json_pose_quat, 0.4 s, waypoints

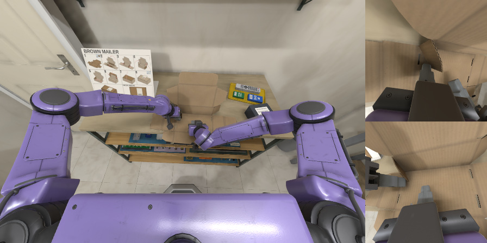R 500 -61 888, 77 17 -61, 11 -98 -14, 0. L 545 26 876, 25 -36 -90, -15 -93 33, 0. Base. Head 0 57. Camera 119 1 1502, 54 0 -84, 0 -100 0
{"right": {"position": [0.500, -0.061, 0.888], "rotation": [0.086, -0.898, -0.017, -0.431], "gripper": 0.000}, "left": {"position": [0.545, 0.026, 0.876], "rotation": [0.177, 0.973, -0.050, 0.140], "gripper": 0.000}, "base": [0.000, 0.000, 0.000], "head": [0.000, 1.002]}

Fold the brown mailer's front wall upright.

{"right": {"position": [0.523, -0.077, 0.887], "rotation": [0.151, -0.948, -0.011, -0.281]}, "left": {"position": [0.535, 0.025, 0.878], "rotation": [0.185, 0.973, -0.051, 0.128]}, "head": [0.002, 0.999]}
